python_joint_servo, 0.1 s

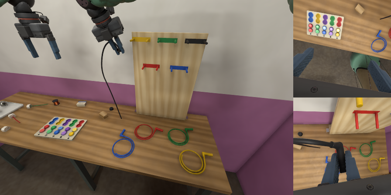R joints 131 -1 -101 88 -73 93 -108, 669 255 508, 39 -23 -89, 13 -94 30, 14. L joints 1 115 16 109 119 -96 24, 577 568 493, 0 0 -100, 0 -100 0, 110. Torso joints 587. Camera 147 25 625, 81 16 -56, 20 -98 0
right.servo_j([2.283, -0.021, -1.763, 1.540, -1.281, 1.617, -1.877])
right.gripper.move(0.014)
left.servo_j([0.017, 2.005, 0.276, 1.897, 2.072, -1.683, 0.413])
left.gripper.move(0.110)
torso.move(0.587)

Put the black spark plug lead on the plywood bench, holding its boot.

right.servo_j([2.283, -0.020, -1.763, 1.541, -1.282, 1.616, -1.876])
right.gripper.move(0.000)
